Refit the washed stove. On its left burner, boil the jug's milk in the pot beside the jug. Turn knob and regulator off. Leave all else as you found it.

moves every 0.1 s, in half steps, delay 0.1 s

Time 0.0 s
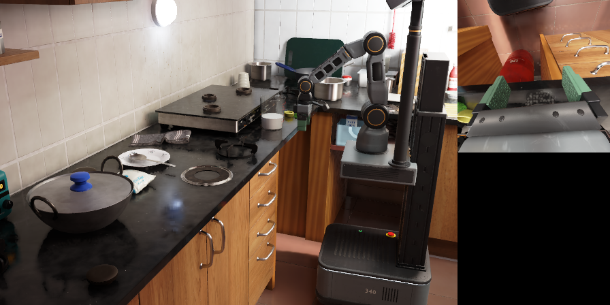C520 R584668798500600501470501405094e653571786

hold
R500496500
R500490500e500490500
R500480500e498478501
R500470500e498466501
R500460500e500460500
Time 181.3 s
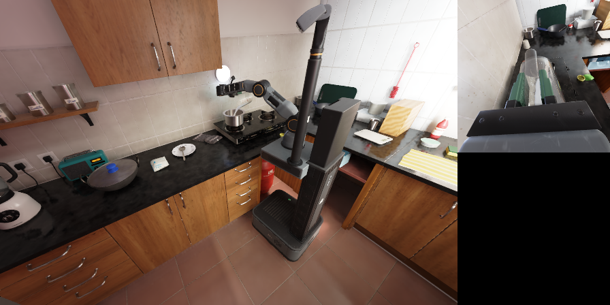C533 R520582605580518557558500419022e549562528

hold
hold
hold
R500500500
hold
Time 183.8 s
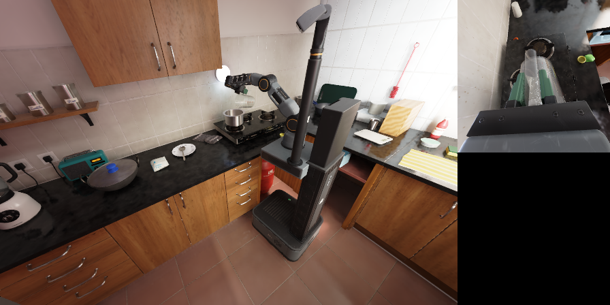C533 R534587615567557547558500418022e559555531

R534514524479500531500
R534520524479500529500
R532522524479500529500
R532524522479500531500
R532526518479498531500
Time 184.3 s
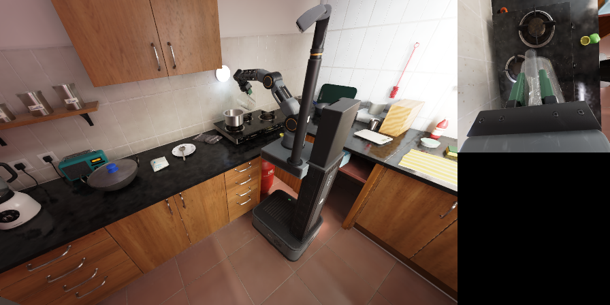C533 R543593622546582533557500418022e568553535

R539532503481498528500
R545536483480498527500
R551540460481496524500
R556542443483494523500
R558542436484496521500
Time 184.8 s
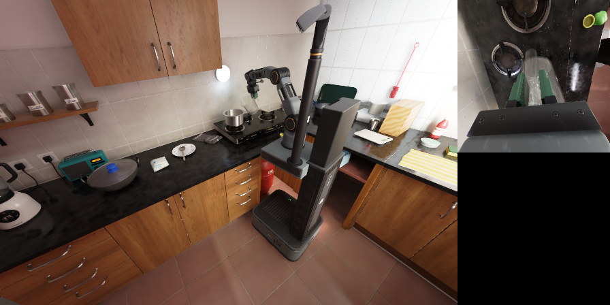C533 R555603618523596517560500420022e579547534

R559542436483498519500
R556544439483498519500
R556544437485500518500
R552544434485500518500
R551546435485502516500
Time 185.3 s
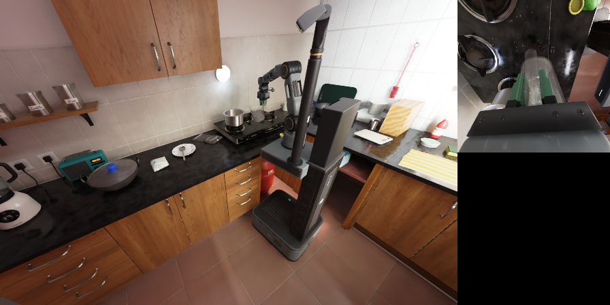C533 R571615600504600504561501421022e591538522

R546548434487504516500
R541550432487506516500
R534554430487508517500
R531558433487510517500
R534564441488516515500
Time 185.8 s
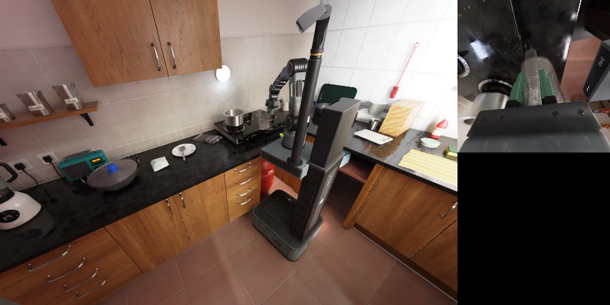C533 R582630581487599492557501418022e597534515

R535566451488522515500
R540574464492526514500
R540578481495528510500
R530578489498524505500
R518572496498514501500
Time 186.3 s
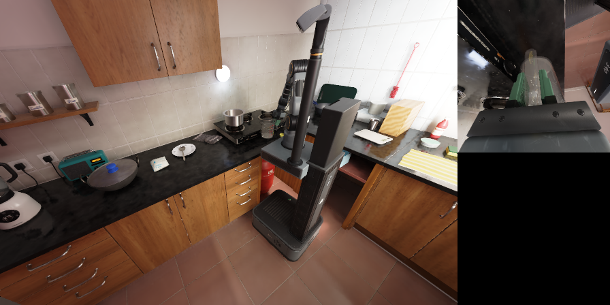C533 R592651571473596490537501407022e602536521

R508556497500506500500
R504538501
R502524499500502500500
R500516500
hold
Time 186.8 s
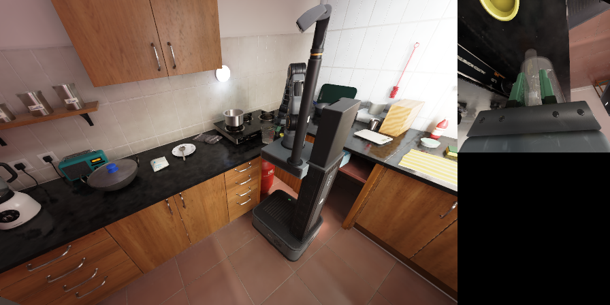C533 R594663571473596491532500405022e604542532

R500502500
hold
hold
R500502500500498500523
hold
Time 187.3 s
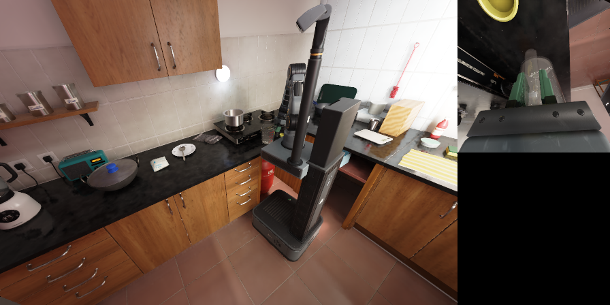C533 R594664571472596491532500405022e604542533

hold
hold
hold
hold
hold
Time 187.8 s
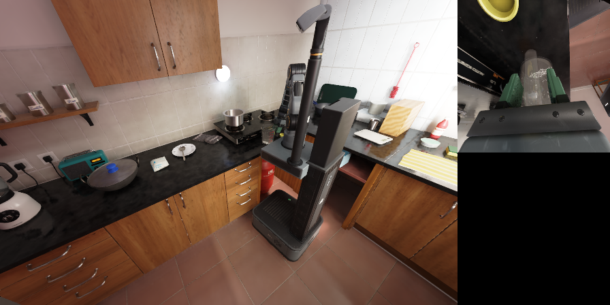C533 R594664571472596490533500405045e604543533

hold
hold
R513476506
R523450511
R525430516500494500500
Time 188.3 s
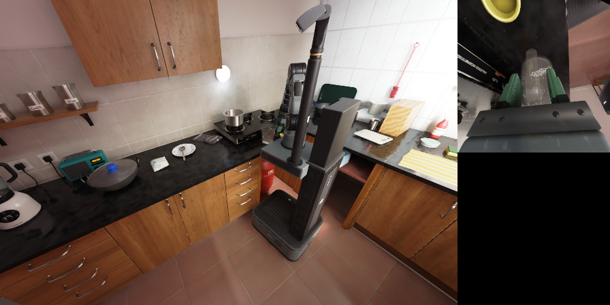C533 R596660571472596491533500405045e604542532

R513422519498484501500
R473434520498466501500
R432450518497450499500
R410460516498444494500
R407464515503448490500
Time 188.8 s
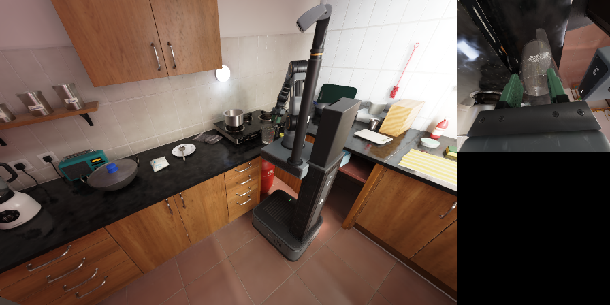C533 R589643576477596482558499419045e601537523

R409470525522460490500
R411478535540470492500
R407480538546474498500
R409480536544478505500
R426482525537482508500
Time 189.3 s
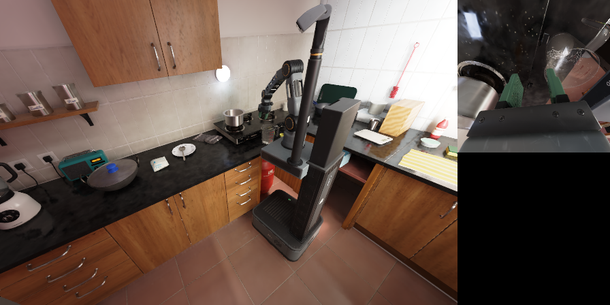C533 R564636585488599504582512444045e592536519

R450486514525488506500
R475492507514494503500
R492498503
R501500502501500502500
hold
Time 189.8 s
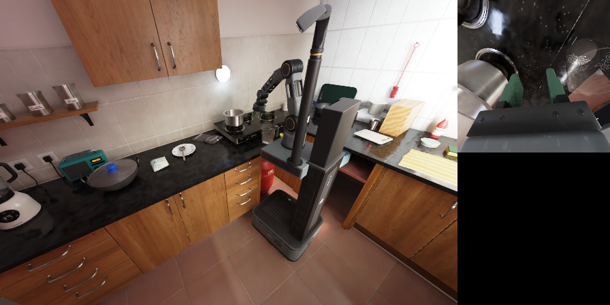C533 R554633588484597519586523454045e590535515

hold
hold
hold
R500502500
hold
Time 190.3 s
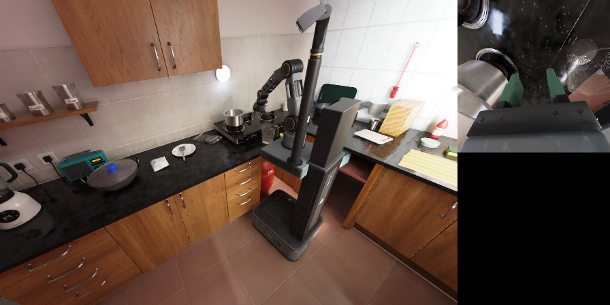C533 R554633588484597519586523454045e590535515

hold
hold
B497500498
B489500492
B478500483
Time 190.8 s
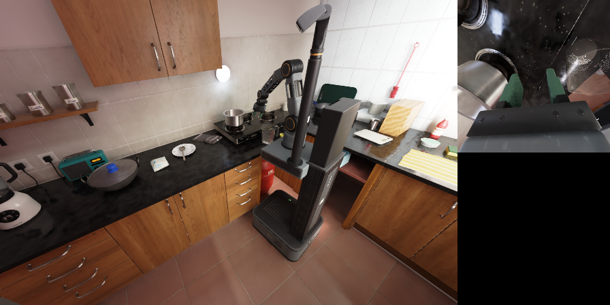C533 R555634587484597519586523453045e590535515

B467501473
B456501464
R504498498 B448502460
B442502455
R502500499 B438503451
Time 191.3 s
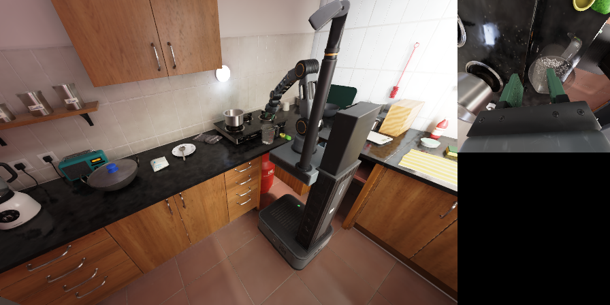C533 R582634575487597521579523443045e605535501

B435503450
B434503450
B437503452
B443503456
B450502462
